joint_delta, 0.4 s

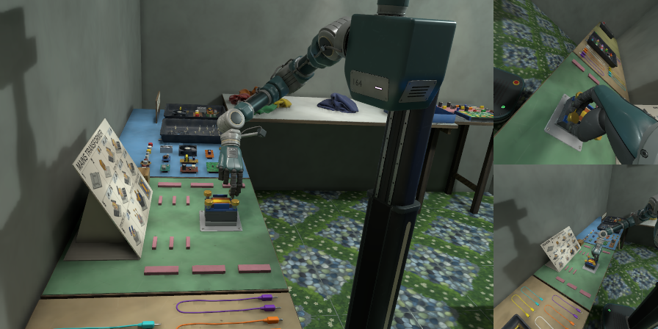R joints -26 61 -6 109 88 -48 -69, 318 -273 92, 4 -1 -100, 35 94 1, 17, tips 15 30 124, 24 60 125, 7 63 125, -10 43 56, -22 42 51. Torso joints 870. Base. Camera 897 803 644, -47 -81 -35, -88 48 7

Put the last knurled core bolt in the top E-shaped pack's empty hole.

R505494493494496501496485t500514496i499496499m499490495r500500500l501499501 B500500500
